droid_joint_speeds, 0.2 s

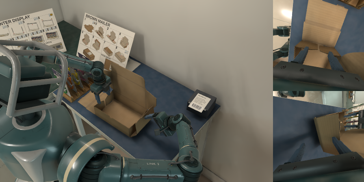R joints 66 48 -91 83 126 -49 12, 489 -138 91, 1 73 -68, 1 68 73, 90. L joints 87 38 -112 90 88 -66 -37, 490 195 82, 1 -1 -100, 100 0 1, 66. Torso joints 451. Base. Camera -162 -605 1158, 53 45 -72, 62 -79 -4

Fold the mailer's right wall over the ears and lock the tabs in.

[-0.03, -0.23, 0.05, -0.09, -0.02, 0.06, 0.06, 0.18, 0.00, 0.00, 0.00, -0.01, 0.01, 0.00, -0.01, 0.39, 0.000, 0.000, 0.000, 0.00]
